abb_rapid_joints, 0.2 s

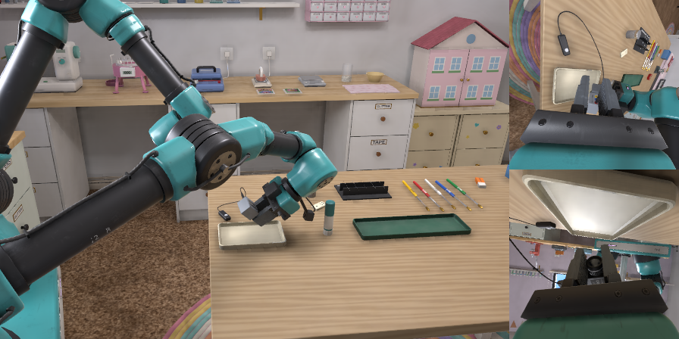R joints -23 77 45 18 101 28, 635 114 869, -72 26 -64, -11 -96 -26, 24. L joints -11 28 120 78 -33 -2, 562 200 955, 64 17 -75, 77 -19 61, 18. Camera 232 -782 1433, 37 84 -41, 92 -40 0
T_ROB_R: MoveAbsJ [-23.4,76.7,45.2,18.1,100.8,28.2], vmax, fine, tool0;
T_ROB_R: g_MoveTo 24.3;
T_ROB_L: MoveAbsJ [-11.4,27.5,120.1,78.0,-33.4,-1.7], vmax, fine, tool0;
T_ROB_L: g_MoveTo 18.4;

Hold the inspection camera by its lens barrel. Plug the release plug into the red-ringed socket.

T_ROB_R: MoveAbsJ [-24.9,77.3,43.5,15.2,98.2,29.2], vmax, fine, tool0;
T_ROB_R: g_MoveTo 0.0;
T_ROB_L: MoveAbsJ [-7.0,23.7,122.9,78.3,-34.1,-1.2], vmax, fine, tool0;
